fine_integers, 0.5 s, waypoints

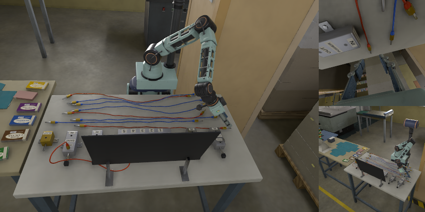R 463 370 1004, 0 65 -76, -100 0 0, 56. Base. Camera 1202 -153 1809, -72 14 -68, 11 99 9
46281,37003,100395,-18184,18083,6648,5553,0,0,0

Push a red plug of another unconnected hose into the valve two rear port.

46374,36904,95563,-17704,18472,6480,2382,-1,7,1
